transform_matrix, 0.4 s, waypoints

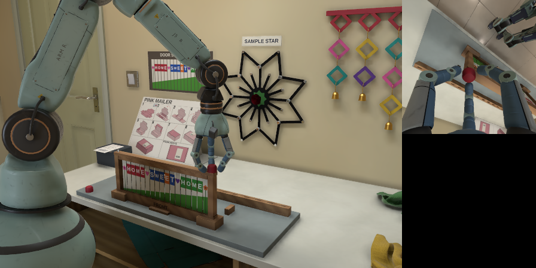R 352 -217 197, 0 0 -100, -24 97 0, 35, tips 0 -25 146, 22 13 147, -22 13 147. Base. Camera -364 -849 522, 71 66 -24, 68 -73 -2
matrix: -0.972 -0.237 0.000 0.352 -0.237 0.972 -0.001 -0.217 0.001 -0.001 -1.000 0.197; gripper: 0.035; thumb: 0.000 -0.025 0.146; index: 0.022 0.013 0.147; middle: -0.022 0.013 0.147
base: 0.000 0.000 0.000

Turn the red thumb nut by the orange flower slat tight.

matrix: -0.783 -0.622 0.000 0.352 -0.622 0.783 -0.001 -0.217 0.001 -0.001 -1.000 0.197; index: 0.022 0.013 0.146; middle: -0.022 0.013 0.146
